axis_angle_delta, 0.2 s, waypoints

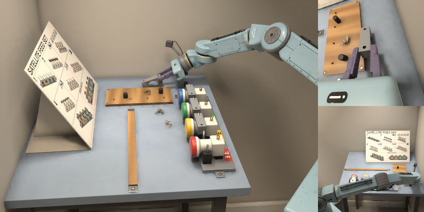R 825 -167 47, 67 58 -47, 65 -76 0, 23. Base. Camera -3 929 692, 53 -69 -49, -80 -61 -1

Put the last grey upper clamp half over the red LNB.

position: -3.1 -2.9 0.2; rotation: 0.66 0.64 -0.39 0.1; gripper: 1.3
base: 0.0 0.0 0.0
